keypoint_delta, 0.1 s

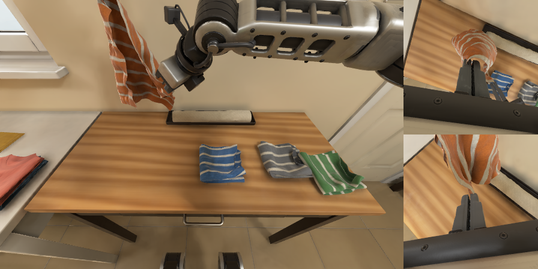R -85 186 359, -51 71 48, 62 -9 78, 2. L -219 -1 432, -5 96 29, 99 0 15, 2. Base. Head 0 46. Camera 1260, 0 72 70, 100 0 0

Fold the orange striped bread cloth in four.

R503490507509511490502511484 L488506496505501497495499503
